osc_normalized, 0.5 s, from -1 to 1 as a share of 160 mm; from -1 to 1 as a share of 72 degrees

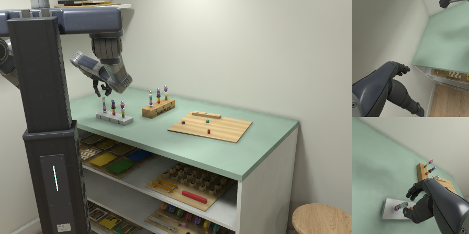R 577 -149 139, 0 0 -100, 38 -93 0, 26, tips 15 26 124, 23 67 125, 6 68 125, -9 40 66, -21 39 59. L 496 183 245, 0 0 -100, -100 0 0, 96, tips 15 12 123, 21 -106 124, 4 -106 125, -13 -107 122, -28 -104 102. Base. Camera -1255 -245 683, 92 -15 -36, -17 -98 -2

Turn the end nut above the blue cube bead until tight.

[-0.098, -0.086, 0.063, 0.000, -0.001, 0.251, 0.44, 0.000, 0.000, 0.000, 0.000, 0.000, 0.000, 0.000, 0.000, 0.000, 0.000, 0.000, 0.000, 0.000, 0.000, 0.000, -0.001, -0.002, 0.001, 0.000, 0.000, 0.000, -1.00, 0.000, 0.000, 0.000, 0.000, 0.000, 0.000, 0.000, 0.000, 0.000, 0.000, 0.000, 0.000, 0.000, 0.000, 0.000, 0.000, 0.000, 0.000]
